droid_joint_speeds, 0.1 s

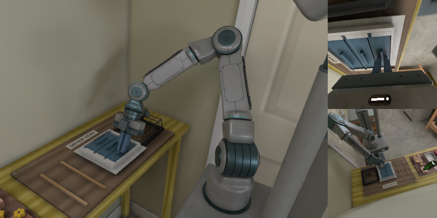R joints 62 38 71 125 -17 39 -71, 460 55 51, 3 43 -90, -100 5 -1, 7. Torso joints 515. Camera -6 673 646, 39 -79 -48, -87 -48 8

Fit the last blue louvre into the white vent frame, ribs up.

[0.00, 0.00, 0.00, 0.00, 0.00, 0.00, 0.00, 0.83, 0.000]
